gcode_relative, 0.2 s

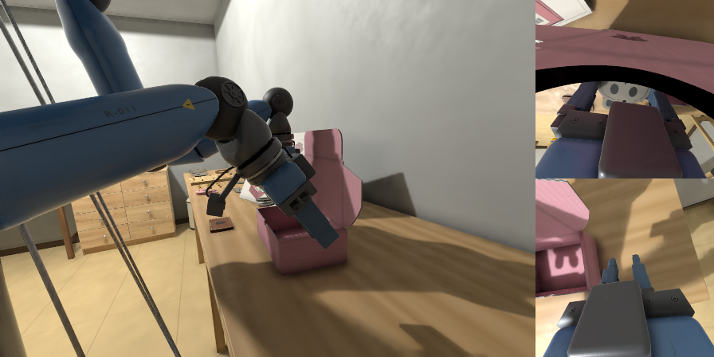R 382 -167 119, 57 -12 -81, -20 -98 1, 28. L 457 84 113, 1 0 -100, -27 -96 -1, 89. Base. Camera 178 -442 264, 41 90 -18, 90 -42 -7

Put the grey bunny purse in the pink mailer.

T2 G91 G1 X5.1 Y-38.8 Z0.7 A-0.1 B0.0 C2.9 S78.6
